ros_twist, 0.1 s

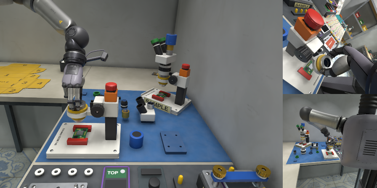R 184 -478 145, 0 1 -100, -95 -31 0, 40, tips 12 12 104, 20 64 105, 6 65 105, -8 36 47. Base. Camera -253 -767 413, 89 19 -42, 24 -97 7

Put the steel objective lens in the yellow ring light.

twist: {linear: {x: 0.001, y: 0.000, z: 0.005}, angular: {x: 0.00, y: 0.00, z: 0.00}}
gripper: {position: 0.026}
thumb: {thumb_x: 0.000, thumb_y: -0.085, thumb_z: 0.014}
index: {index_x: 0.005, index_y: 0.036, index_z: 0.007}
middle: {middle_x: 0.000, middle_y: 0.037, middle_z: 0.010}
ring: {ring_x: 0.000, ring_y: 0.000, ring_z: 0.000}
cmd_vel: {linear: {x: 0.000, y: 0.000}, angular: {z: 0.00}}
